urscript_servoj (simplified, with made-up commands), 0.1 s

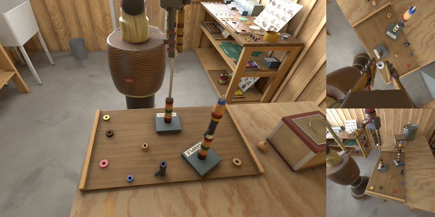R joints -30 14 -3 108 4 58 -52, 488 280 380, 1 7 -100, 99 -17 0, 29. Torso joints 265. Camera 1018 332 622, -72 -10 -69, -18 98 4
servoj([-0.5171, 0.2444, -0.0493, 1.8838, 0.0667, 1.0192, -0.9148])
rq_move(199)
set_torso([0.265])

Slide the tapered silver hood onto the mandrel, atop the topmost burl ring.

servoj([-0.5174, 0.2486, -0.0322, 1.9007, 0.0677, 0.9792, -0.9167])
rq_move(210)
